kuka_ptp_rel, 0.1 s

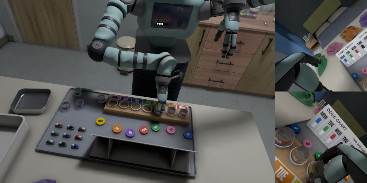R joints 67 34 -72 110 67 -115 133, 470 -43 62, 0 0 -100, 99 -15 0, 34, tips 13 16 105, 19 61 106, 3 62 105. L joints 122 65 -80 113 118 -99 107, 474 108 391, 0 0 -100, -100 0 0, 81, tips 13 10 103, 18 -89 104, 3 -90 105. Torso joints 246. Base. Camera 1042 -196 721, -71 5 -70, 0 100 7

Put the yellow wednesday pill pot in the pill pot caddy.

R: GRIP(43.1)
